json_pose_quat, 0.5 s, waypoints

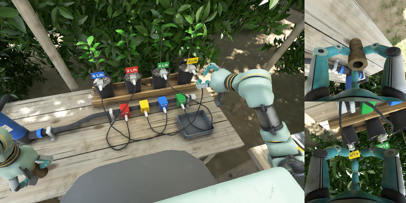R 511 -355 204, 81 14 -57, 32 71 62, 30, tips 0 -23 133, 20 12 132, -20 11 133. L 315 360 93, 5 13 -99, -94 33 0, 33, tips 0 28 132, 19 -11 132, -21 -13 132. Base. Camera 97 -17 635, 61 -15 -78, -23 -97 0
{"right": {"position": [0.511, -0.355, 0.204], "rotation": [0.401, 0.303, 0.834, 0.228], "gripper": 0.030, "thumb": [0.000, -0.023, 0.133], "index": [0.020, 0.012, 0.132], "middle": [-0.020, 0.011, 0.133]}, "left": {"position": [0.315, 0.360, 0.093], "rotation": [0.058, -0.578, 0.813, 0.041], "gripper": 0.033, "thumb": [0.000, 0.028, 0.132], "index": [0.019, -0.011, 0.132], "middle": [-0.021, -0.013, 0.132]}, "base": [0.000, 0.000, 0.000]}

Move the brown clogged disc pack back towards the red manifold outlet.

{"right": {"position": [0.512, -0.355, 0.204], "rotation": [0.401, 0.303, 0.834, 0.229], "gripper": 0.031, "thumb": [0.000, -0.024, 0.132], "middle": [-0.021, 0.012, 0.132]}, "left": {"position": [0.319, 0.243, 0.097], "rotation": [0.064, -0.430, 0.900, 0.031], "gripper": 0.019, "thumb": [0.000, 0.018, 0.127], "index": [0.005, -0.003, 0.122], "middle": [-0.007, -0.004, 0.124]}}
